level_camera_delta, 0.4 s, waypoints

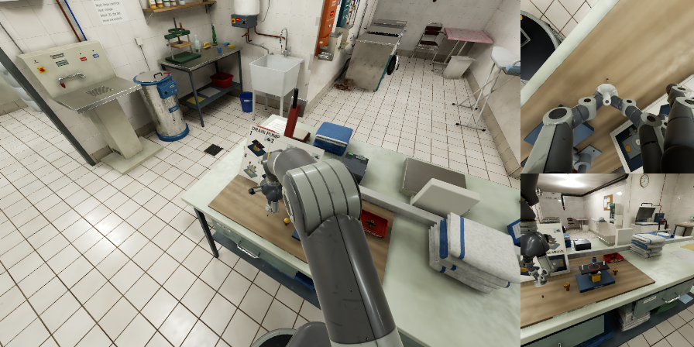R 50 755 529, -2 100 7, -23 -7 97, 9, tips 0 -18 175, 30 105 171, 0 14 178, -30 105 171. Camera 874, 0 72 69, 100 0 0

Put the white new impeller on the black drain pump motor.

R555454475499500500491t500508496i500489505m500486495r500489505
